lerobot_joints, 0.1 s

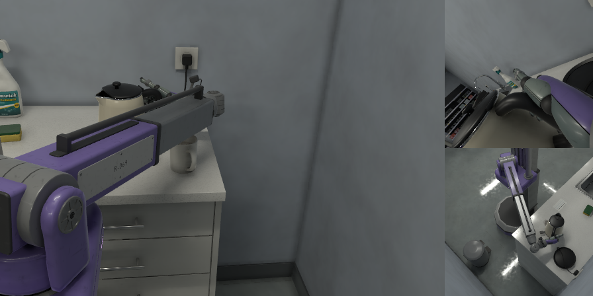R joints -60 81 322 82 -103 -10, 217 722 1055, -93 -36 -8, -36 93 -6, 0, tips 65 96 79, 21 37 73, 5 35 74, -11 36 74, -28 47 85. Torso joints 685. Camera 237 -609 1585, 16 88 -45, 99 -15 6
{"j1.pos": -60.2, "j2.pos": 81.4, "j3.pos": 321.9, "j4.pos": 82.1, "j5.pos": -102.8, "j6.pos": -10.4, "grip.pos": 0, "thumb_x.pos": 64.9, "thumb_y.pos": 95.7, "thumb_z.pos": 79.4, "index_x.pos": 21.4, "index_y.pos": 37.3, "index_z.pos": 73.4, "middle_x.pos": 5.0, "middle_y.pos": 35.4, "middle_z.pos": 74.1, "ring_x.pos": -11.2, "ring_y.pos": 35.8, "ring_z.pos": 74.1, "little_x.pos": -28.5, "little_y.pos": 47.3, "little_z.pos": 84.7, "t1.pos": 685.4}

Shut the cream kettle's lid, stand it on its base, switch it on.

{"j1.pos": -60.0, "j2.pos": 81.5, "j3.pos": 320.8, "j4.pos": 81.7, "j5.pos": -102.5, "j6.pos": -10.3, "grip.pos": 0, "thumb_x.pos": 63.4, "thumb_y.pos": 96.3, "thumb_z.pos": 79.3, "index_x.pos": 21.4, "index_y.pos": 53.9, "index_z.pos": 96.7, "middle_x.pos": 5.0, "middle_y.pos": 54.5, "middle_z.pos": 101.0, "ring_x.pos": -11.7, "ring_y.pos": 53.9, "ring_z.pos": 98.5, "little_x.pos": -29.5, "little_y.pos": 53.4, "little_z.pos": 89.3, "t1.pos": 685.4}
